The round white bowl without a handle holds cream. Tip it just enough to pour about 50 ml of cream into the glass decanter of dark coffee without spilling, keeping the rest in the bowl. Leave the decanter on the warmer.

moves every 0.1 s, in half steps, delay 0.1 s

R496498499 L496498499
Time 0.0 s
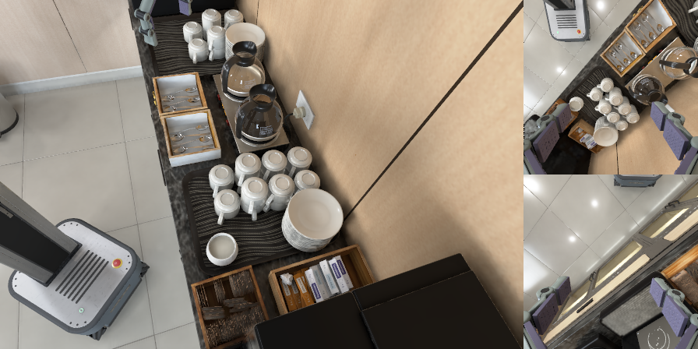C559 R440670223500600500546500589106e371639259 L463609400500600500546500589106e392563440

L496500499500496498500
L495502497498492498500
L497508492494482497500
L496514486489474495500
L497522480485464494500
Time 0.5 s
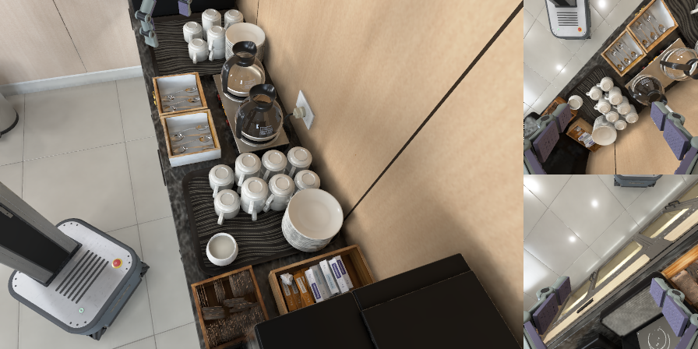C559 R440670223500600500546500589106e372639258 L463610400501600499542501591106e392564441

L498528474483460494500
L498532470481456497500
L497536466482456499500
L497538462482456500500
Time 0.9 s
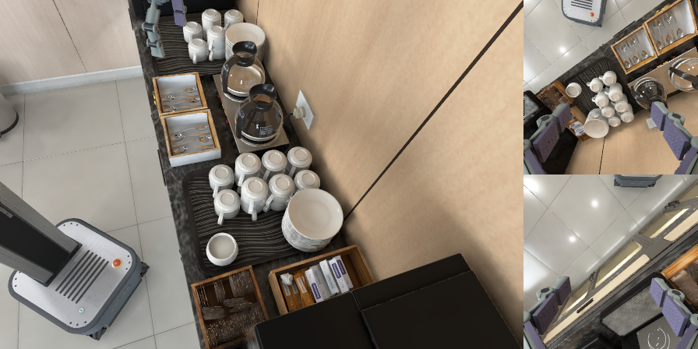C559 R440670223500600500546500589106e372639258 L464614396505599490521509597106e394574446

L498542458482456502500
L498544454480456505500
L499546452481454507500e548632493
L501546447481456507500
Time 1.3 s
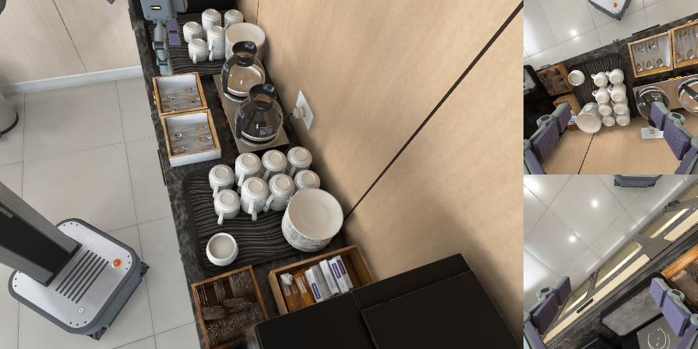C559 R440670223500600500546500589106e372639258 L464621390507598481495519598106e399590449

L503550449481456509500e521554491
L505552451483456510500e513548490
L505554451484456512500e524576483
L507552449482456513500e532604467
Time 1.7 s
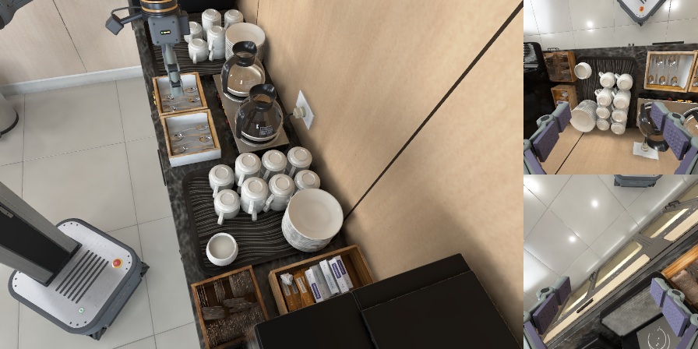C559 R441670223500600500546500589106e372640258 L466630381508596473469528591106e404603447

L511554450482456513500
L515556451484456512500
R498498500 L518554453484456514500
L520556453486458516500
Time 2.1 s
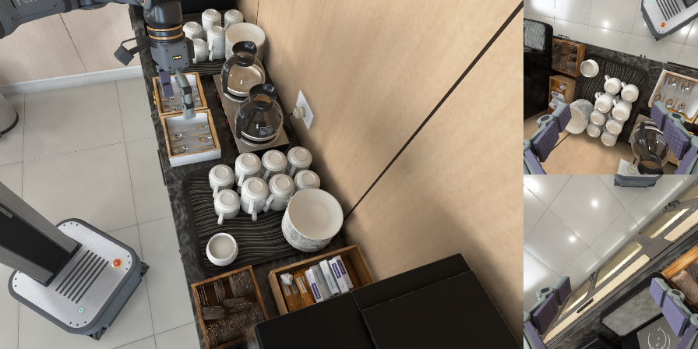C559 R440670223500600500546500589106e371639259 L468639372508594466445533577106e408619442

L522556453486458516500
L524556452486458516500
L526558454486456516500
L526560456488456516500
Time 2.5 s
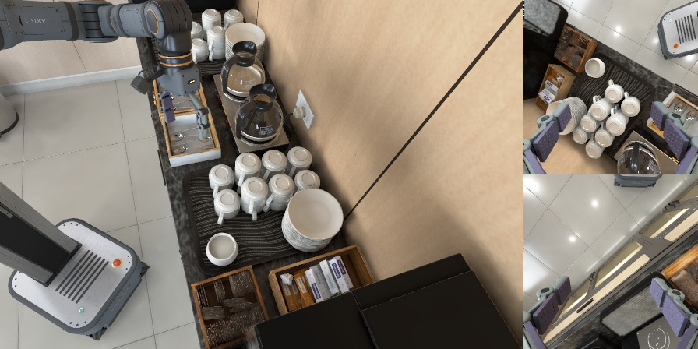C559 R440670223500600500546500589106e371639259 L472649364508591460425532558106e411635432

L528562456488456516500
L530562455488456518500
L532564455490456517500
L532568453490456517500
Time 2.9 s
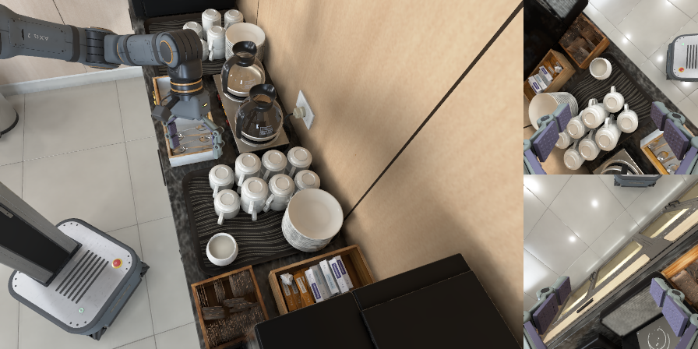C559 R440670223500600500546500589106e371640259 L478660357509589456410527534106e411646422

L532570453492456517500
L532574451494456517500
L531578449496456517500
L533582445496456517500
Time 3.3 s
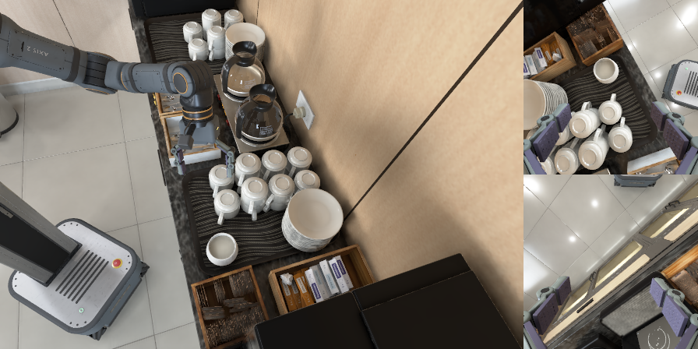C559 R440670223500600500546500589106e371640259 L484672349511588454402517509106e411655409

L532586439498454516500
L529592433500454516500
L528596425504454516500
L525596418506456513500
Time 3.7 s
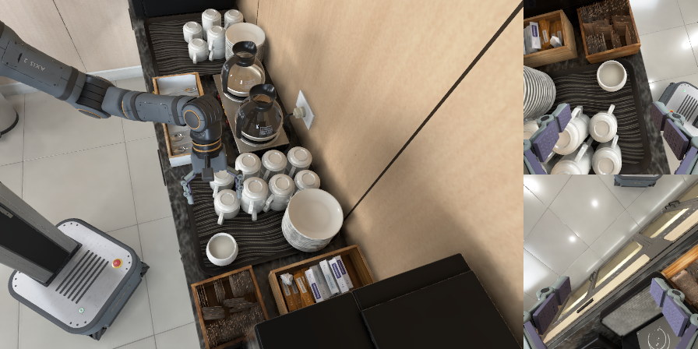C559 R440670223500600500546500589106e371640259 L489687339513589456402506483106e410660395

L518592415510460511500
L514576423509468507500
L508554438508478503500
L503530461
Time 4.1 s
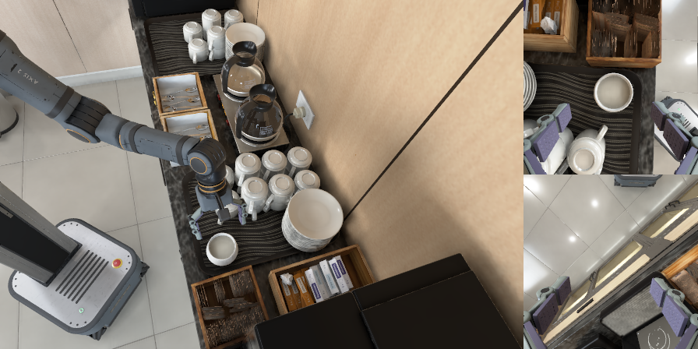C559 R440670223500600500546500589106e371640259 L493703325515592463408499461106e409661378

L500512482504494497500
hold
hold
hold
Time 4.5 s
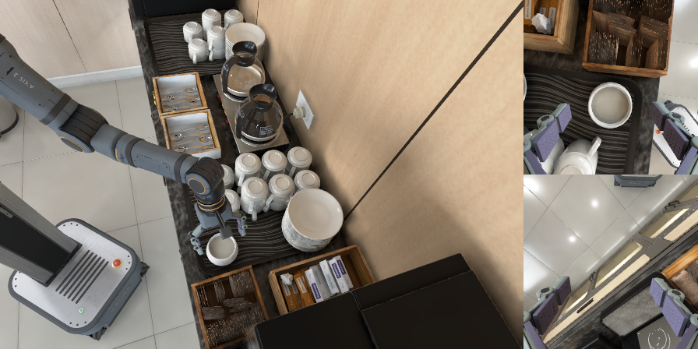C559 R440670223500600500546500589106e371640259 L493707320517593467410500456106e409661372

hold
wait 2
L496496503
hold
L496496503
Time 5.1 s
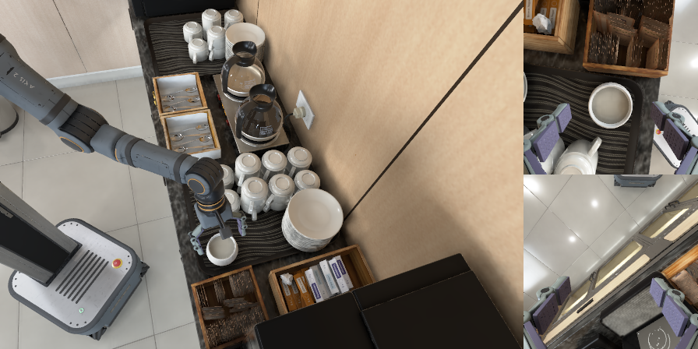C559 R440670223500600500546500589106e371640259 L493707320517593467410500456106e409661372

hold
hold
L498508500
L498524500
L498552500
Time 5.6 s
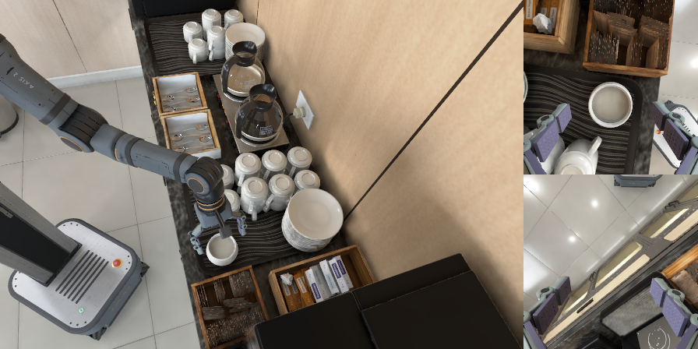C559 R440670223500600500546500589106e371640259 L493707320517593467410500456106e409661372

L500576500
L500588500
L498584500
L496566501
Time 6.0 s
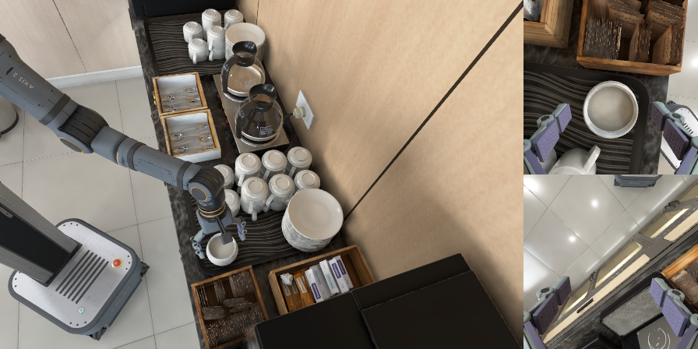C559 R440670223500600500546500589106e371640259 L494718320517593467410500456106e409660371

L496548501
L496526503
hold
hold
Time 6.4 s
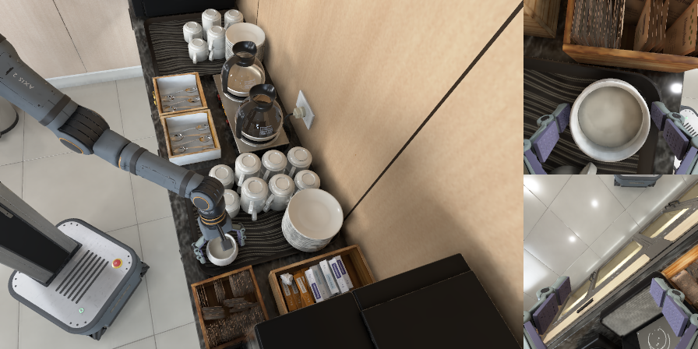C559 R440670223500600500546500589106e371640259 L494728320517593467410500456106e410660370

L496498501500500500468
hold
hold
hold
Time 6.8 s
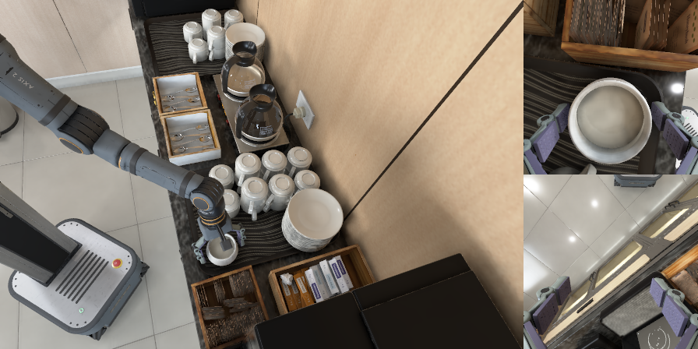C559 R440670223500600500546500589106e371640259 L494728320517593466410500456104e410660370

hold
hold
hold
hold
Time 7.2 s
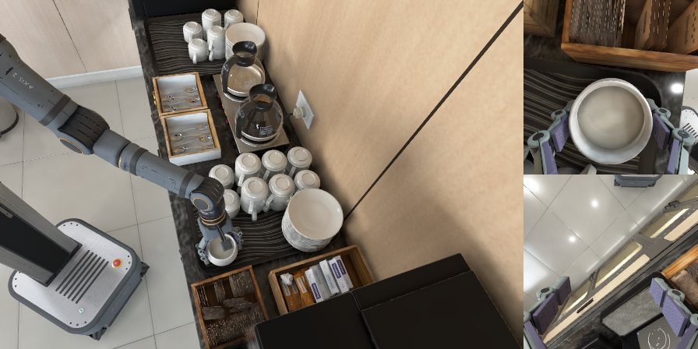C559 R440670223500600500546500589106e371640259 L494728320517593466410500456087e410660370

L496486503
L498472502
L499444504
L499420506
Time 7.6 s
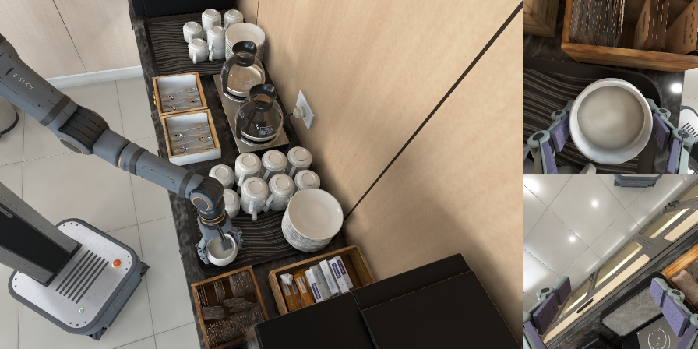C559 R441670223500600500546500589106e371640259 L494727320517593467410500456087e409660370

L500394514
L501372524
L505364540500496500500
L509364553500492500500
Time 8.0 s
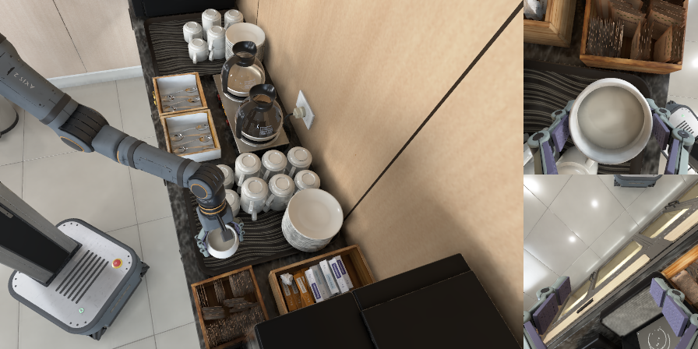C559 R440670223500600500546500589106e371640259 L494712322517593467410500456087e409661373

L512374569500486502500
L515382583500484502500
L517394597500480500500
L521402606500480500500
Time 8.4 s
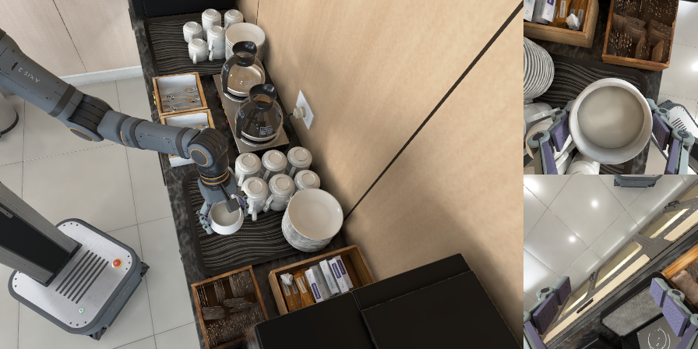C559 R440670223500600500546500589106e371640259 L496692332519593468413500450087e412659381

L522414616500480500500
L525424624500480500500
L524436630500480500500
L524446632500480500500
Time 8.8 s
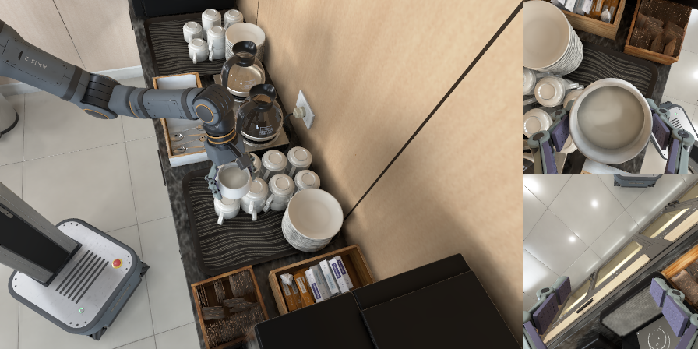C559 R440670223500600500546500589106e371640259 L501677351522593470420500440087e417654395

L525456634500482500500
L525462636500482500500
L525468636502484498500
L525476634502486498500
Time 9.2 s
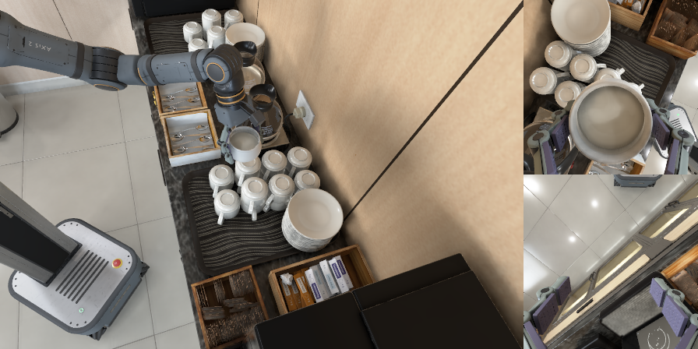C559 R441670223500600500546500589106e371640259 L506670373525593472427499432087e418646410

L521484622502488498500
L517488607
L511492579502494500500
L507494553
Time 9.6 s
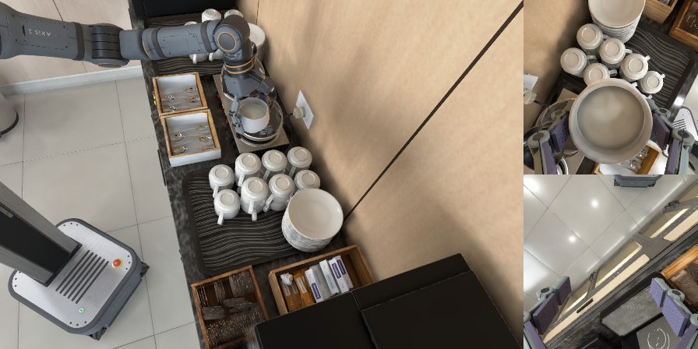C559 R441670224500600500546500589106e371640259 L511668394527593474432500427087e418639421

L502494526
L497494510
hold
hold
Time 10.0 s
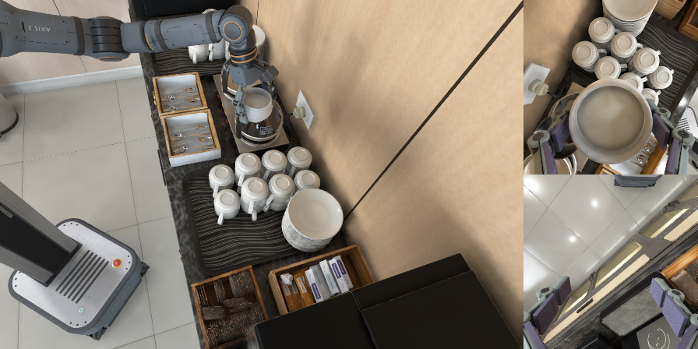C559 R441670223500600500546500589106e371640258 L513667401527593475433500426087e418636422

L494496501
hold
hold
hold
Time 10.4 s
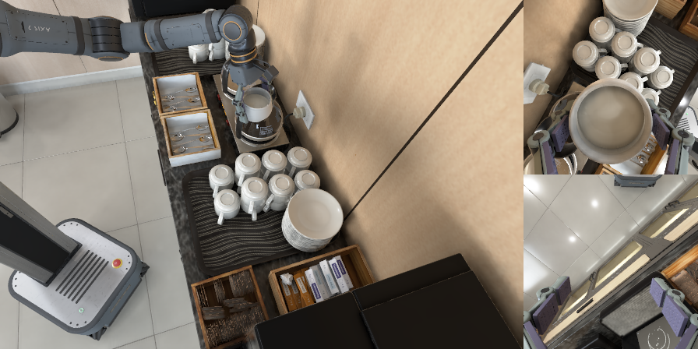C559 R441670223500600500546500589106e371640259 L513667401528593475433500426087e418636422

L492494497
hold
L492494497
hold
